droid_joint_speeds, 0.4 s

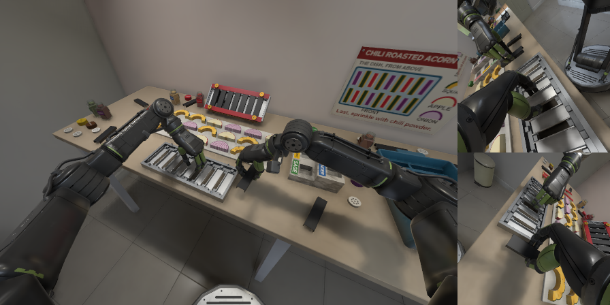R joints 67 41 -67 110 73 -66 4, 461 -70 65, -1 -1 -100, 51 86 -1, 27, tips 15 25 124, 24 67 125, 6 67 125, -10 43 56, -22 42 51. L joints 68 25 -57 60 98 -98 -82, 523 134 42, -3 1 -100, 44 90 0, 27, tips 15 -26 124, 23 -68 125, 7 -68 125, -10 -43 55, -22 -42 51. Torso joints 420. Base. Head 0 44. Camera 106 0 513, 72 0 -70, 0 -100 0

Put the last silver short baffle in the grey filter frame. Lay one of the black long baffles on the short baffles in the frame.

[0.00, 0.00, 0.00, 0.00, 0.00, 0.00, 0.00, 0.87, 0.000, 0.000, 0.000, 0.000, 0.000, 0.000, 0.000, 0.000, 0.000, 0.000, 0.000, 0.000, 0.000, 0.000, 0.000, 0.00, -0.07, -0.03, -0.14, -0.03, -0.02, -0.04, 0.87, 0.000, 0.000, 0.000, 0.000, 0.000, 0.000, 0.000, 0.000, 0.000, 0.000, 0.000, 0.000, 0.000, 0.000, 0.000, 0.000, 0.000, 0.000, 0.000, 0.00, 0.00]
